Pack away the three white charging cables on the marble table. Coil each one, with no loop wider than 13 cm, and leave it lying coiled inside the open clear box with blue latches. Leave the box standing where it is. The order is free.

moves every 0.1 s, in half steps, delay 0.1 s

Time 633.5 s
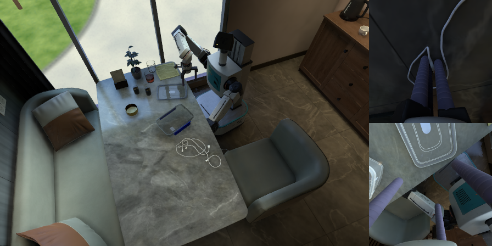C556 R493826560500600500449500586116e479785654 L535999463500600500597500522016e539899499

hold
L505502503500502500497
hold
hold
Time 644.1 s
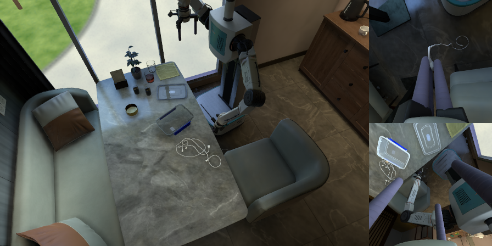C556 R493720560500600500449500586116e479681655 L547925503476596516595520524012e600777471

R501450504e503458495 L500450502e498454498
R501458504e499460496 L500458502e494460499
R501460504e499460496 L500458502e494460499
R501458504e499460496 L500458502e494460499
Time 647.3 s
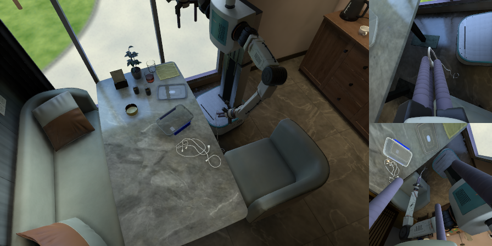C556 R493700560500600500449500586116e479658655 L552866503440568542566512574012e616729471

L511442502553448470500e461444499
L513440503555448469500e455444500
L511442504555448469500
L511442502557450471500e437454504
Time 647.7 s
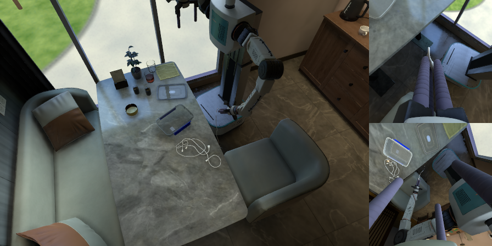C556 R493700560500600500449500586116e479658655 L555854503438565544530468590012e608716471

L509440502557454473500e413460505
L505438503558462483500e431478503
L501438504557474497500e485498499
L500438502555482508500e528518496
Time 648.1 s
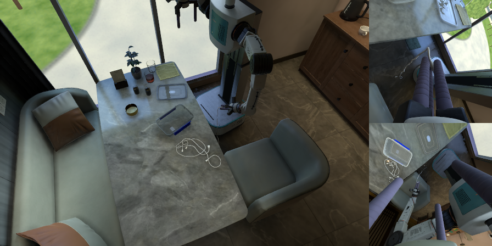C556 R492700560500600500449500586116e479658655 L556841502434556550494430571012e594707472

L496432501557488518500e558534493
L494424501560492529500e578552492
R501498504 L491418498561496535500
L483414489557502536500
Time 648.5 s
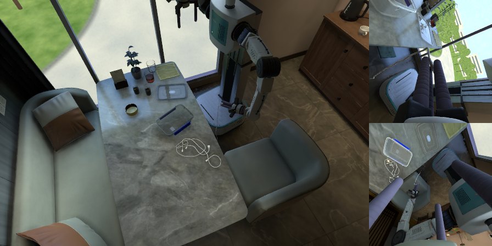C556 R493700560500600500449500586116e479658655 L555825501423521561502406534012e604713471

L473410481549508534500
L462412470529510528500
L450418460511510522500
L439424456498512519500e496498499
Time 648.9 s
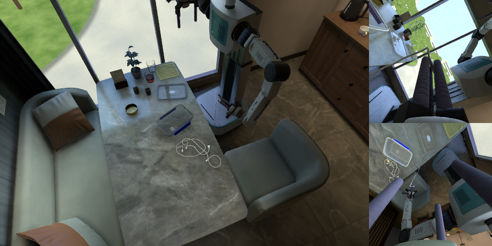C556 R493700560500600500449500586116e479659655 L548807495426485566524403505012e619723472

L436428453491512516500e487496497
L434428452491510516500e483498496
L436426451493508516500e474500494
L436426453493508516500
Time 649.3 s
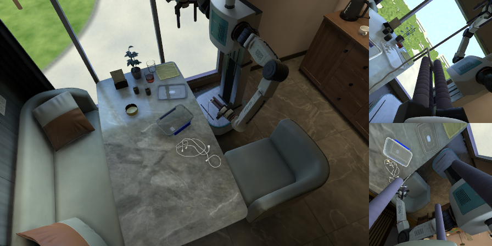C556 R492700560500600500449500586116e479658655 L533791484435480573537407507012e616721472

L436426453494508518500
L441424456494506520500
L450418462495502522500
L465408471496496526500
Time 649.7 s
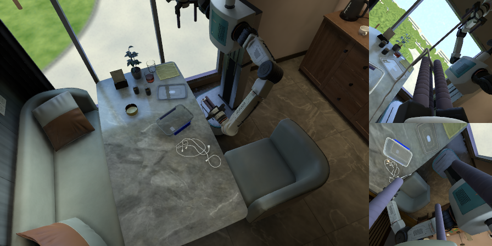C556 R492700560500600500449500586116e479658655 L519775473443475578550414509012e609721470

L481398480496490528500
L495390489496486530500e553506508
L503386493495484532500e569518513
L505386495495482532500
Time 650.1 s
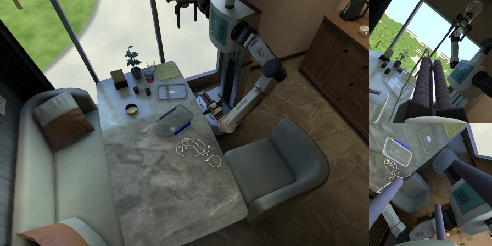C556 R493700560500600500449500586116e479658655 L515753468443466575566427516012e615720471

L503388495495480532500
L503398495496482528500
L503416497497486523500
L502444500497492515500
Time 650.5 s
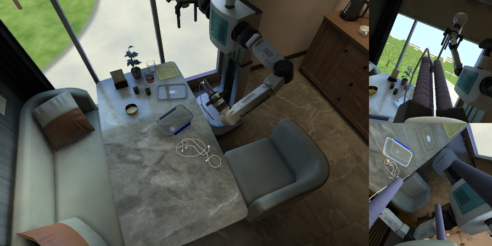C556 R493700560500600500449500586116e479658655 L516730466442456569577444529012e629726475

L502468502500494508500
L503482503
hold
hold
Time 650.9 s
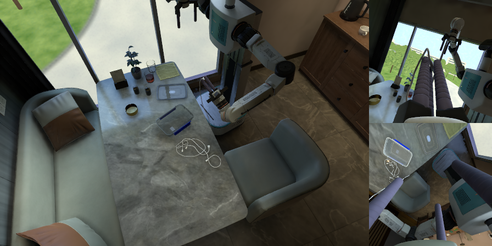C556 R493700560500600500449500586116e479658655 L516724466442453567579448532012e632729476

hold
hold
hold
L501498506
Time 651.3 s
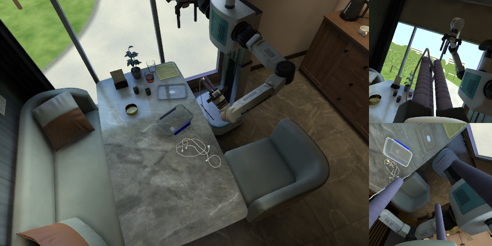C556 R493700560500600500449500586116e479658655 L516724466442453567579448532012e632729476

L502498508
L504496507
hold
hold
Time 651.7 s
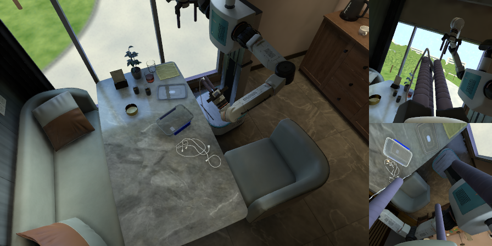C556 R493700560500600500449500586116e479658655 L516724466442453566579448532012e633730476

hold
hold
hold
hold
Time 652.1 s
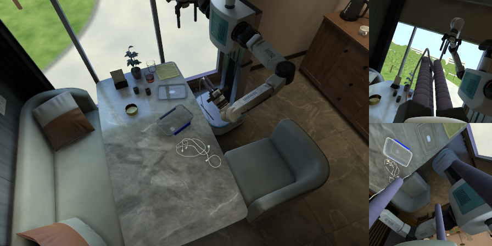C556 R493700560500600500449500586116e479658655 L516724466442453567579448532012e633730476

hold
L501498506493496506500
L501498506485490516500
L503496505472480529500
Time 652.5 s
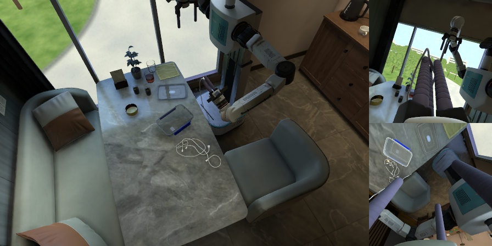C556 R493700560500600500449500586116e479658655 L516724466442453567580452536012e633730476

L503496505460470540500
L503498503451466548500
L501498504446464551500
L499498506438464553500
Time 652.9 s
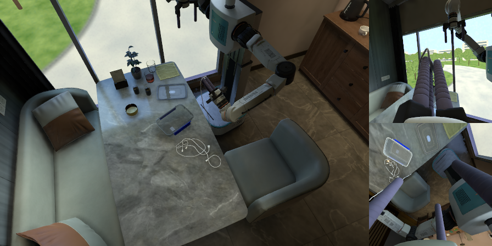C556 R493700560500600500449500586116e479658655 L516724466441456568578494563012e633730477

L502500508430464553500
L501502506424466552500
L501502506419470551500
L501502506417476552500
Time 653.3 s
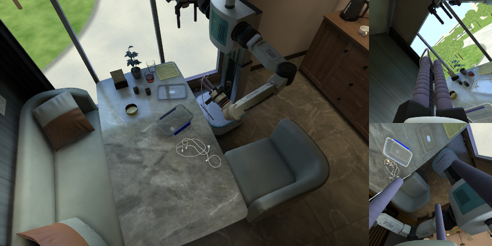C556 R493700560500600500449500586116e479658655 L516725467438471573549558565012e635732477

L501502504420480553500
L501500504424484554500
L501500506433488556500
L501498506440492559500
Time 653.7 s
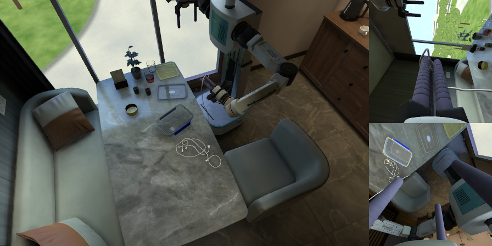C556 R493700560500600500449500586116e479658655 L516726467435489575508597521012e636733478

L501498504444492560500
L501496504448492559500
L503496505448492559500
L503498505448494559500
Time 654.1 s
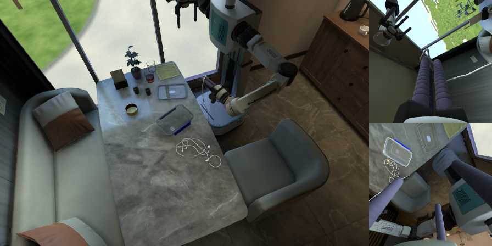C556 R493700560500600500449500586116e479658655 L515726467435492576464591479012e636733478

L501498504448494561500
L501498504448494561500
L501498504448492559500
L501496504448492559500
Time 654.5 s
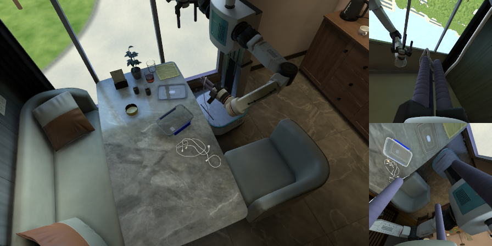C556 R493700560500600500449500586116e479658655 L515726467435492576432551447012e636733478

L503496505448494561500
L503498505448494561500
L501498504448494561500
L501496504448494559500
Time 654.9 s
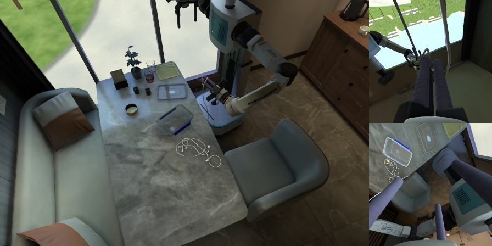C556 R493700560500600500449500586116e479658655 L516726467435492576425492435012e636734478

L501498504448494559500
L501498504446494561500
L501498506448492561500
L501496506448492559500
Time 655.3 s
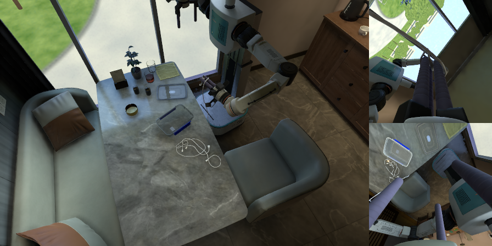C556 R493700560500600500449500586116e479658655 L515726467435492576445436446012e636733478

L503496503448494559500
L503496503446494561500
L501498504448494561500
L501498504450494559500
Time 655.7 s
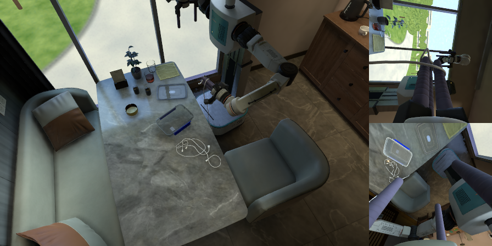C556 R493700560500600500449500586116e479658655 L516726467435493575485404478012e636733478

L501498504451494556500
L503496505457496547500
L503496505470498531500
L501496504486498518500
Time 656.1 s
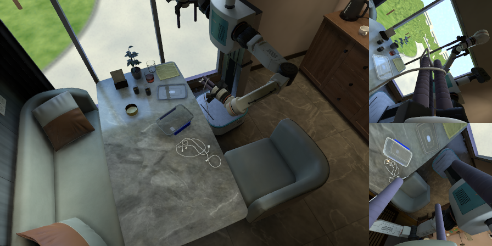C556 R493700560500600500449500586116e479658655 L516726467435493576523403511012e636733478

L501498504495500507500
hold
hold
hold
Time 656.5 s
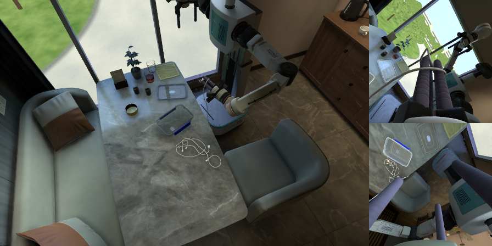C556 R493700560500600500449500586116e479658655 L516726467435493576528405515012e636733478

hold
hold
hold
L501498504492496494500
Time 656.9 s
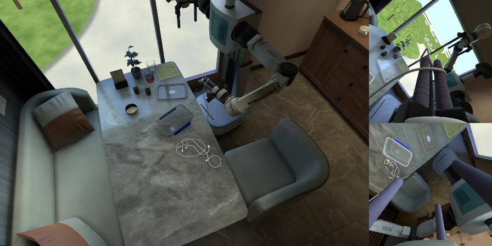C556 R493700560500600500449500586116e479658655 L516726467435493576528405515012e636733478

L501500504486490485500
L500500502483484477500
L500500500478478474500e521516510
L500500500475476473500
